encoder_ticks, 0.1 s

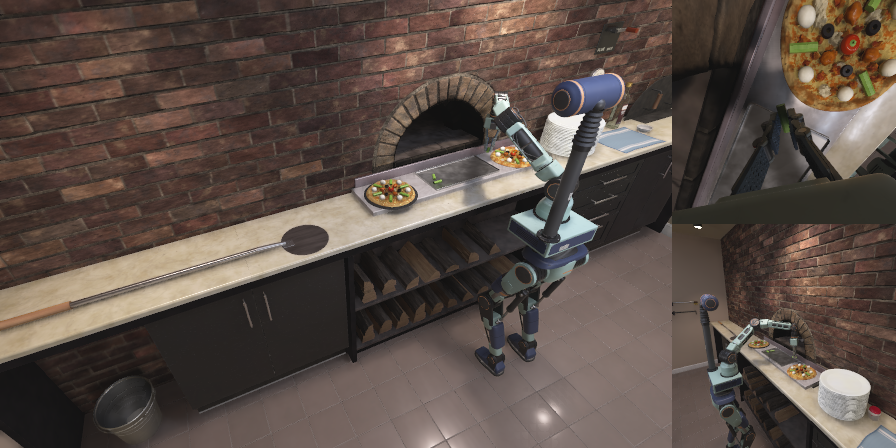R joints -22 52 -68 73 49 82 6, 604 -133 87, 3 -1 -100, -73 -68 -2, 15. Torso joints 407. Base. Camera -863 1353 1030, 75 -28 -60, -38 -92 -5
1796,2645,1274,2882,2601,2980,2115,15,407,0,0,2048

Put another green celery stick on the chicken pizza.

1890,2658,1308,2819,2600,2990,2027,12,407,0,0,2048
